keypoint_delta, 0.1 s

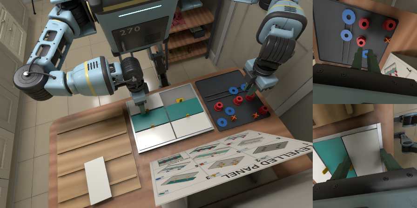R -118 666 389, 0 100 -7, -29 7 95, 74. L 319 593 389, 0 100 -1, 29 -1 -96, 13. Base. Camera 701, -6 86 50, 100 7 0

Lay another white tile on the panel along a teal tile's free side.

R499500501497500509502500490 L500500500500500500500500500 B500500500
